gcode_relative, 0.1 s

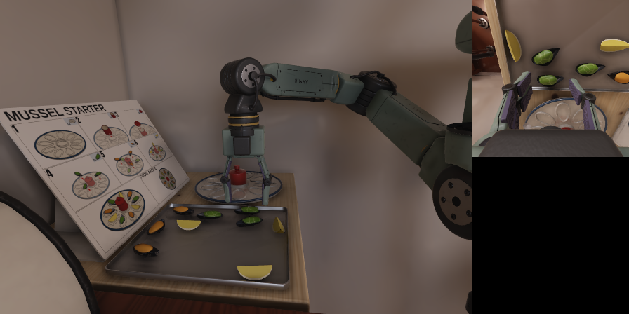R 608 -113 54, 0 0 -100, 100 2 0, 68. Base. Camera 527 411 270, 18 -95 -24, -98 -18 -5

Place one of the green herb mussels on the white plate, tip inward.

G91 G1 X-0.9 Y0.3 Z-7.0
